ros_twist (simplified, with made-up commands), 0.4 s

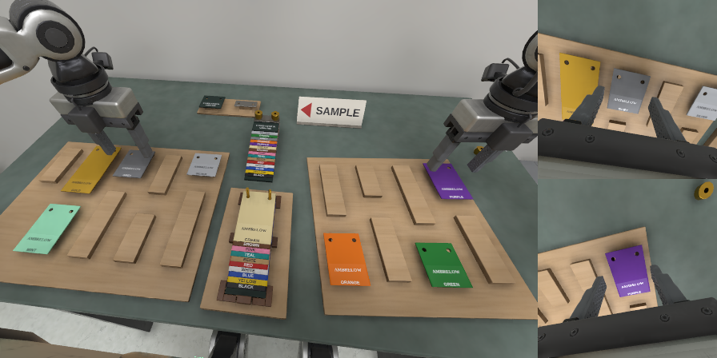R 441 -304 53, 0 0 -100, 8 -100 0, 66. L 413 320 52, 0 0 -100, 1 -100 0, 66. Base. Head 6 52. Camera 115 8 374, 62 7 -78, 11 -99 0

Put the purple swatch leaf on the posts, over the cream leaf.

right_twist: {linear: {x: 0.002, y: -0.002, z: -0.012}, angular: {x: 0.00, y: 0.00, z: 0.01}}
right_gripper: {position: 0.066}
left_twist: {linear: {x: 0.000, y: 0.000, z: 0.000}, angular: {x: 0.00, y: 0.00, z: 0.00}}
left_gripper: {position: 0.066}
cmd_vel: {linear: {x: 0.000, y: 0.000}, angular: {z: 0.000}}
head: {pan: 0.00, tilt: 0.00}
